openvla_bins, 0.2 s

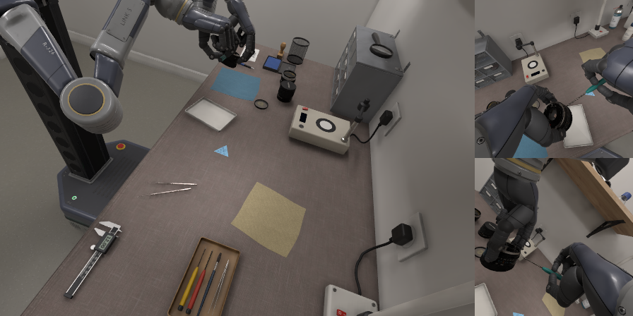R -30 -259 668, 28 75 60, 96 -18 -22, 0, tips 18 35 107, 19 54 109, 7 45 64, -10 43 57, -22 42 52. L -22 -315 764, -47 75 47, -87 -48 -10, 55, tips 15 -13 124, 24 -83 125, 6 -84 125, -10 -43 55, -22 -42 51. Camera 596, 16 -64 -75

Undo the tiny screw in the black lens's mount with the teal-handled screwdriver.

128 128 128 128 128 128 0 128 128 128 128 128 128 128 128 128 128 128 128 128 128 128 128 128 128 128 128 128 105 128 128 128 128 128 128 128 128 128 128 128 128 128 128 128
